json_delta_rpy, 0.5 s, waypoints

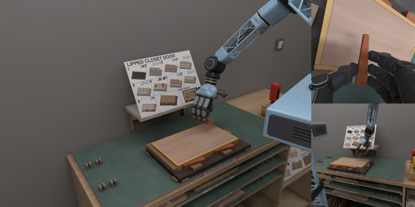R 648 -219 998, -2 41 -91, -2 91 42, 15, tips 0 -21 175, 30 17 178, 0 18 178, -30 19 178. Base. Camera -25 807 1610, 64 -65 -40, -72 -69 -5

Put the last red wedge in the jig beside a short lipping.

{"arm": {"position": {"x": -9.2, "y": -97.4, "z": -21.6}, "rotation": {"roll": 4.5, "pitch": -0.1, "yaw": -12.7}, "grip": 0.01, "thumb": {"thumb_x": 0.0, "thumb_y": 13.0, "thumb_z": -4.8}, "index": {"index_x": 0.0, "index_y": -7.1, "index_z": -2.3}, "middle": {"middle_x": 0.0, "middle_y": -7.6, "middle_z": -2.6}, "ring": {"ring_x": 0.0, "ring_y": -6.8, "ring_z": -2.1}}, "base": {"forward": 0.4, "left": 0.0, "turn_left": 0.1}}
